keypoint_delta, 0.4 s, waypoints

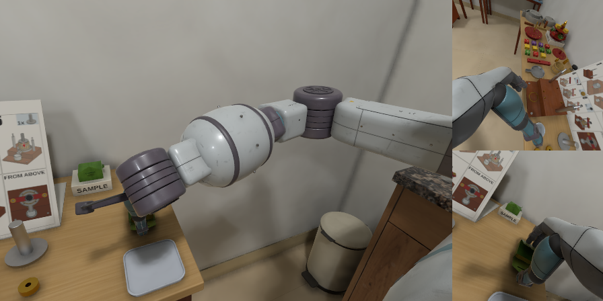R -176 410 457, -8 97 21, -35 -23 91, 79, tips 21 8 153, 30 107 155, 6 108 155. L -391 233 67, -12 67 74, 78 -39 49, 119, tips 21 13 152, 30 -130 154, 6 -130 154. Camera 453, 3 45 89, 100 -8 0

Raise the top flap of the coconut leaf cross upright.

R491484522507495489507510482t500503500i500499500m500496500 L499500500500501501501501501i500500500m500500500
